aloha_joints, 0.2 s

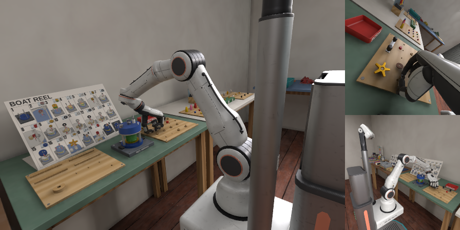R joints 0 26 89 -67 91 86, 640 -138 -1, -1 -3 -100, -16 -99 3, 3, tips 25 49 154, 26 83 156, 9 61 97, -14 57 87, -30 57 78. Torso joints 365. Base. Camera -160 533 426, 66 -69 -30, -74 -67 -8
[-0.008, 0.460, 1.552, -1.161, 1.586, 1.506, 0.02, 0.025, 0.049, 0.154, 0.026, 0.083, 0.156, 0.009, 0.061, 0.097, -0.014, 0.057, 0.087, -0.030, 0.057, 0.078, 0.365, 0.000, 0.000, 0.000]

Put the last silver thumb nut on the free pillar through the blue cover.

[-0.008, 0.460, 1.552, -1.161, 1.586, 1.506, 0.00, 0.025, 0.053, 0.153, 0.027, 0.079, 0.154, 0.009, 0.061, 0.094, -0.014, 0.058, 0.083, -0.030, 0.058, 0.076, 0.365, 0.000, 0.000, 0.000]
